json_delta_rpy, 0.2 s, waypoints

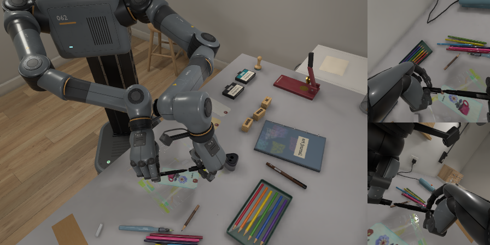R 669 223 98, 32 15 -94, 94 -16 29, 0, tips 17 34 108, 25 54 109, 6 45 63, -14 43 57. L 650 347 89, -32 -22 -92, -66 -64 39, 0, tips 13 -38 109, 24 -54 112, 6 -44 65, -13 -42 59. Camera 1054 288 696, -70 4 -72, 10 99 -5

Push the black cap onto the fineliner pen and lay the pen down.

{"right": {"position": {"x": 0.0, "y": -0.4, "z": -0.1}, "thumb": {"thumb_x": 1.7, "thumb_y": 4.5, "thumb_z": -1.6}, "index": {"index_x": -1.0, "index_y": -5.8, "index_z": -3.9}, "middle": {"middle_x": 0.0, "middle_y": -0.5, "middle_z": 0.3}, "ring": {"ring_x": 0.0, "ring_y": 0.0, "ring_z": 0.1}}, "left": {"position": {"x": 1.1, "y": -4.7, "z": 0.7}, "thumb": {"thumb_x": 4.0, "thumb_y": -9.0, "thumb_z": -3.0}, "index": {"index_x": -1.0, "index_y": 11.0, "index_z": -7.0}, "middle": {"middle_x": 0.0, "middle_y": 0.0, "middle_z": 0.6}, "ring": {"ring_x": -0.1, "ring_y": 0.0, "ring_z": 0.1}}}
